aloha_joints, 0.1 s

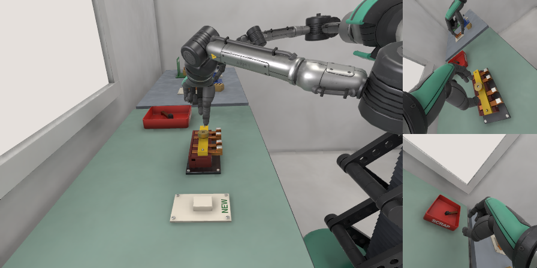R joints 76 83 -69 119 32 -51 67, 580 -355 162, 42 -6 -91, 89 -16 42, 16, tips 15 25 124, 15 68 126, 7 43 74, -10 40 66, -21 39 60. L joints 91 19 -73 64 105 -68 -49, 600 -27 137, 4 -8 -100, -5 100 -8, 47, tips 15 -15 124, 24 -77 125, 7 -78 125, -10 -41 63, -22 -39 58. Torso joints 206. Base. Camera 605 601 378, 1 -90 -43, -100 1 -5
[1.580, 0.336, -1.275, 1.117, 1.827, -1.185, -0.850, 0.49, 0.015, -0.015, 0.124, 0.024, -0.077, 0.125, 0.007, -0.078, 0.125, -0.010, -0.041, 0.063, -0.022, -0.039, 0.058, 1.324, 1.454, -1.209, 2.084, 0.562, -0.884, 1.169, 0.17, 0.015, 0.025, 0.124, 0.015, 0.068, 0.126, 0.007, 0.043, 0.074, -0.010, 0.040, 0.066, -0.021, 0.039, 0.060, 0.206, 0.000, 0.000, 0.000]

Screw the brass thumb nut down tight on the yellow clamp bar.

[1.576, 0.479, -1.313, 1.324, 1.774, -1.035, -0.644, 0.50, 0.015, -0.015, 0.124, 0.024, -0.077, 0.125, 0.006, -0.077, 0.125, -0.010, -0.041, 0.064, -0.021, -0.039, 0.059, 1.323, 1.453, -1.210, 2.083, 0.560, -0.885, 1.170, 0.17, 0.015, 0.025, 0.124, 0.015, 0.069, 0.126, 0.007, 0.043, 0.073, -0.010, 0.040, 0.065, -0.022, 0.039, 0.060, 0.206, 0.000, 0.000, 0.000]
